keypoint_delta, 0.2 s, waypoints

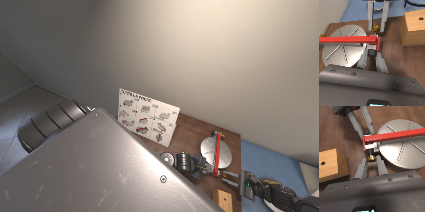R 365 700 59, -60 69 40, 40 -17 90, 27. L 276 700 98, 77 64 -3, -37 41 -84, 25. Base. Camera 748, 0 78 62, 100 0 0

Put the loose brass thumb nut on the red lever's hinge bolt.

R488500506511495524489505476 L501500501508491520490511479 B500500500
